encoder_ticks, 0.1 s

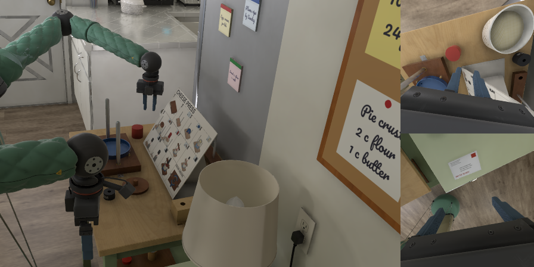R joints 20 115 -12 124 115 -85 26, 497 -548 303, 0 0 -100, 0 -100 0, 110. L joints 119 65 -120 113 -80 82 -59, 694 398 158, 0 0 -100, 97 -23 0, 28. Torso joints 590. Base. Camera 564 -1275 968, 19 86 -48, 98 -17 9
2280,3359,1912,3460,3358,1084,2342,110,3407,2784,677,3331,1136,2980,1373,28,590,0,0,2048

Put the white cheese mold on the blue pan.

2279,3359,1912,3460,3358,1084,2342,110,3395,2795,679,3259,1135,2989,1237,28,591,0,0,2048
